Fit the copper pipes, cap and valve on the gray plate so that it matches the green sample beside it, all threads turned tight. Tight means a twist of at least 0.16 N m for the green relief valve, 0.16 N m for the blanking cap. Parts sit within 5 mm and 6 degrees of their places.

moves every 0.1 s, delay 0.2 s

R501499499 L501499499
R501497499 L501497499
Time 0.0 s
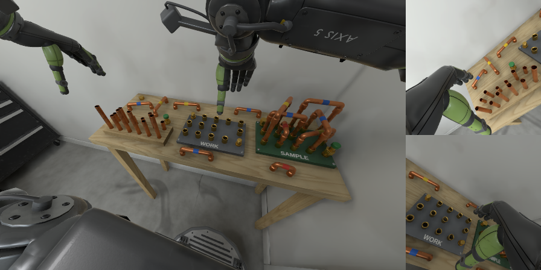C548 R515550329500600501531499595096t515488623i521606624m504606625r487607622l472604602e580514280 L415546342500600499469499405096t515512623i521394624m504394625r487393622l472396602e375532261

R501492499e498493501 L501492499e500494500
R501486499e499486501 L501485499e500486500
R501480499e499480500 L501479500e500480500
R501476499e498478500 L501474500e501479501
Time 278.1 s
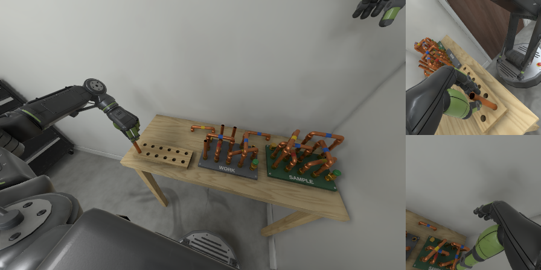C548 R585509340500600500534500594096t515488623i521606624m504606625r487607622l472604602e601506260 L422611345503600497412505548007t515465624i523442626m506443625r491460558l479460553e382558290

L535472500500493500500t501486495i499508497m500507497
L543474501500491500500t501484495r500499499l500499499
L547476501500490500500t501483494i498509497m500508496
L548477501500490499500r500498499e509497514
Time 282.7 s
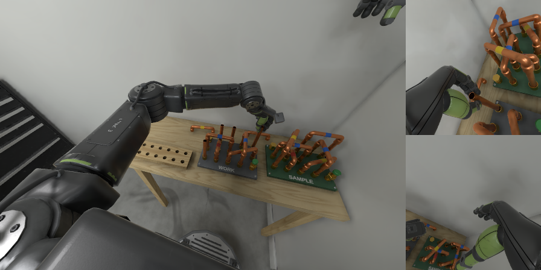C548 R584508339500600500534500594096t515488623i521606624m504606625r487607622l472604602e599506260 L561604351504600503414505448007t515465624i523442626m506444626r490457556l478458551e462555328

L499504499
L499504499
L499505499
L499504499
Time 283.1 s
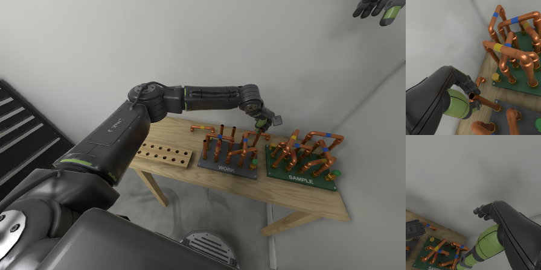C548 R584508339500600500534500594096t515488623i521606624m504606625r487607622l472604602e600506260 L561606351504600503414505448007t515465624i523442626m506444626r490457556l478458551e461555328

L499504499
L499504499
L499504499
L498505499t500483494i499510496
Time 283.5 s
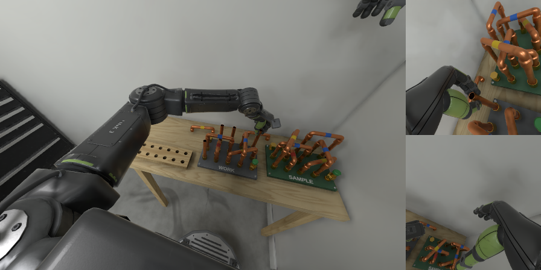C548 R584509339500600500534500594096t515488623i521606624m504606625r487607622l472604602e600506260 L561609351504600503415505448007t515465624i523442626m506444626r490457556l478458551e461557328

L498505499
hold
L499500499
hold
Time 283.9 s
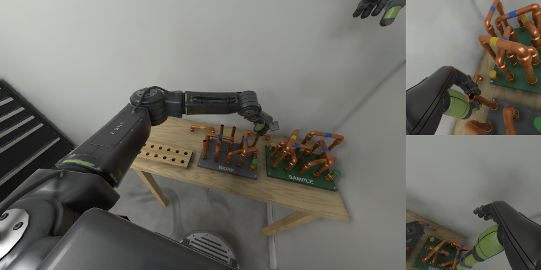C548 R584508339500600500534500594096t515488623i521606624m504606625r487607622l472604602e600506260 L561611351504600503414505448006t514465624i525443625m506444626r490457556l478458551e461558328

hold
Lt501485495i498507497m499507497
Lt500493498i499503499m500503499
Lt500501500i500499500m500499500
L499497499t500503500i500498500m500497500
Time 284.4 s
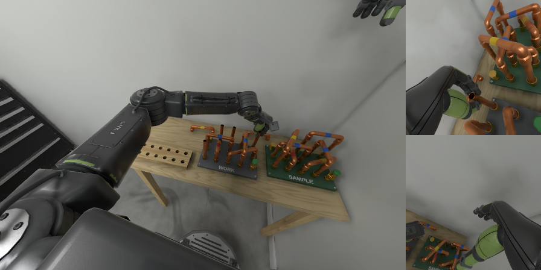C548 R584508339500600500534500594096t515488623i521606624m504606625r487607622l472604602e600506260 L561611351504600503415505448006t514465624i525443625m506444626r490457556l478458551e462558328

L498487499t500504500i500496500m500496500
L497476499t500511500i501489500m500487500r500502502l500501501
L491473502500497500500t501508500i500491500m500489499r500502506l501502505
L483475507500493500500i499494500m500493499r500500505l500501504
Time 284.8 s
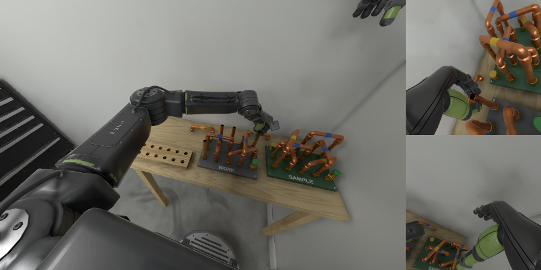C548 R584509339500600500534500594096t515488623i521606624m504606625r487607622l472604602e599506260 L561608351504600503414505448015t514469624i525439625m506439626r490457556l478458551e461556328

L471482515500488500500m500499500r500500503l501502504
L462489521500484500500r500500502l501502503e474491502
L457497524499483501500r500500502l501501503e472494501
L456501525499482501500r500500502l500500502e473498500
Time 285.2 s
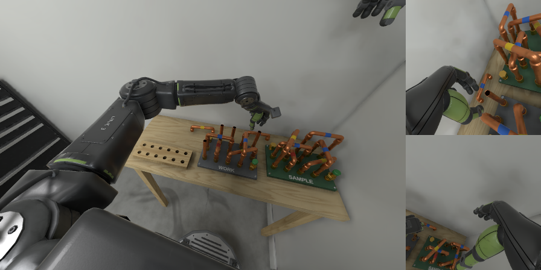C548 R584509339500600500534500594096t515488623i521606624m504606625r487607622l472604602e599506260 L552599356504600504422505437030t515476624i524431625m506430625r490459562l479461556e452551329

L457505524499482501500r500500502e474502499
L457507523499482501500r500500502l500500501e478502499
L457511523498482501500l500500501e477504497
L458513524499482500500r500501501e480506498
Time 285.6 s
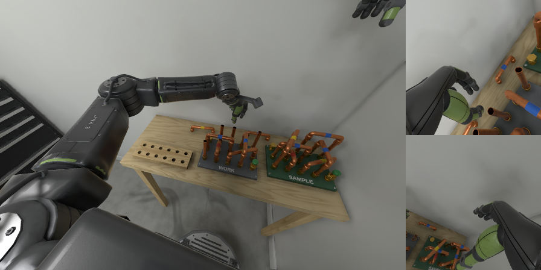C548 R584509339500600500534500594096t515488623i521606624m504606625r487607622l472604602e600506260 L535600365502600503439504421030t515476624i524431625m506431625r490459564l479461558e443551329

L458518524499482501500e483510497
L459520523499483501500e485509497
L461527521499484500500e487512497
L465531519499485500500e490514497
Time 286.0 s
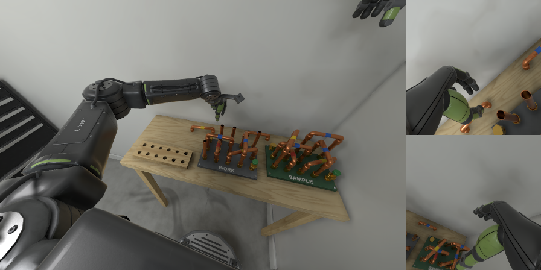C548 R584509339500600500534500594096t515488623i521606624m504606625r487607622l472604602e600506260 L517606376500600501463501407030t515476624i524431625m506431625r490460566l479461559e434554327

L472535515500488500500e496517498
L481535511500492500500e499518498
L490528506500496500500e502514499
L496520501500498500500e504510500
